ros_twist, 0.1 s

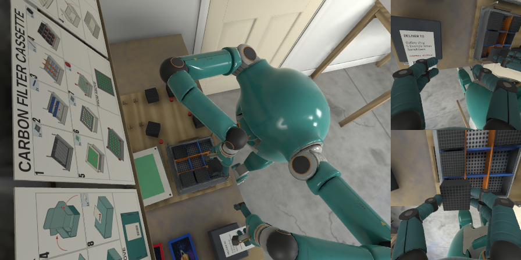R 329 85 119, 7 5 -100, -13 -99 -6, 49, tips 0 -33 145, 12 33 146, -12 33 147. L 367 298 185, -1 -33 -94, -14 -94 33, 67, tips 0 43 145, 12 -42 147, -12 -42 147. Base. Camera 608 233 1004, -27 -33 -91, -90 42 11

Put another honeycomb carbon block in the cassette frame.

right_twist: {linear: {x: -0.002, y: 0.006, z: -0.028}, angular: {x: 0.00, y: 0.00, z: 0.00}}
right_gripper: {position: 0.034}
right_thumb: {thumb_x: 0.000, thumb_y: 0.000, thumb_z: 0.000}
right_index: {index_x: 0.000, index_y: 0.000, index_z: 0.000}
right_middle: {middle_x: 0.000, middle_y: 0.000, middle_z: 0.000}
left_twist: {linear: {x: 0.000, y: 0.000, z: 0.000}, angular: {x: 0.00, y: 0.00, z: 0.00}}
left_gripper: {position: 0.067}
left_thumb: {thumb_x: 0.000, thumb_y: 0.000, thumb_z: 0.000}
left_index: {index_x: 0.000, index_y: 0.000, index_z: 0.000}
left_middle: {middle_x: 0.000, middle_y: 0.000, middle_z: 0.000}
cmd_vel: {linear: {x: 0.000, y: 0.000}, angular: {z: 0.00}}
